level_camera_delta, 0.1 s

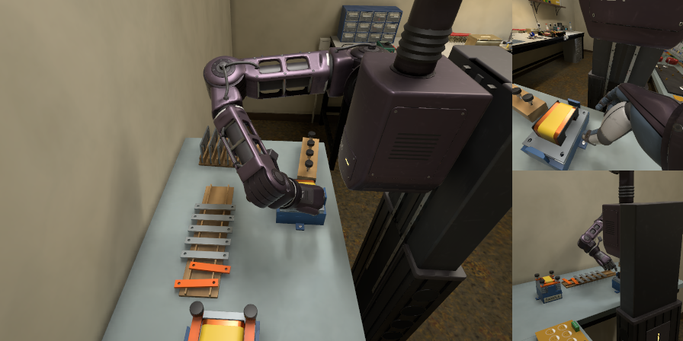R 125 515 488, 4 82 56, 100 0 -7, 27, tips 13 12 105, 12 66 105, 5 37 62, -8 34 56, -18 33 50. Base. Camera 662, 0 66 75, 100 -1 0

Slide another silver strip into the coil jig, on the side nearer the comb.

R465507511494523501494t500504500i500495500m499500500r500500500l500500500 B500500500
